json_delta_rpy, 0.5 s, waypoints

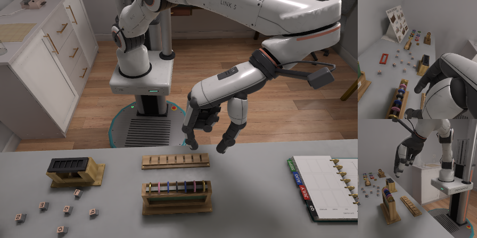R 648 319 272, 35 -7 -94, -6 -100 5, 24, tips 21 34 176, 21 96 178, 9 62 105, -14 57 93, -30 55 84. Camera 888 264 657, -63 -3 -78, -4 100 0

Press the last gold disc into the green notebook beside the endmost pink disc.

{"arm": {"position": {"x": -8.0, "y": -0.8, "z": 7.8}, "rotation": {"roll": -0.2, "pitch": 0.2, "yaw": -0.2}, "grip": 0.16, "thumb": {"thumb_x": -0.2, "thumb_y": 2.3, "thumb_z": 0.0}, "index": {"index_x": -0.4, "index_y": 0.7, "index_z": 0.0}, "middle": {"middle_x": -0.1, "middle_y": 0.0, "middle_z": 0.2}, "ring": {"ring_x": 0.0, "ring_y": -0.1, "ring_z": 0.3}, "little": {"little_x": 0.2, "little_y": 0.1, "little_z": 0.3}}}
